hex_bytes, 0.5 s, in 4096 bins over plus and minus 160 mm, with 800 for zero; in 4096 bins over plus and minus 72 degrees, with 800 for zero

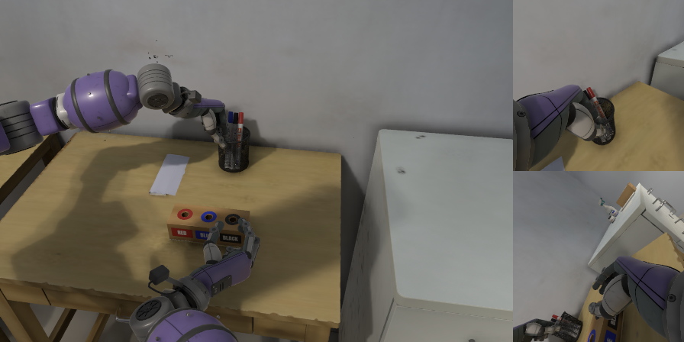R -50 587 554, -2 0 100, 100 5 2, 25, tips 15 27 124, 24 67 126, 6 66 125, -10 40 67. L -78 586 827, 35 93 -16, -42 1 -91, 0, tips 15 -39 124, 17 -52 126, 6 -44 69, -10 -40 61. Base. Camera 1428, 0 63 77, 100 0 0

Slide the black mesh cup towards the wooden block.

800800800800800800BD180080080080080080080080080080080080084E8BA84182D7FB77AFFF8008008008008008008008007F28007F37EB800800800
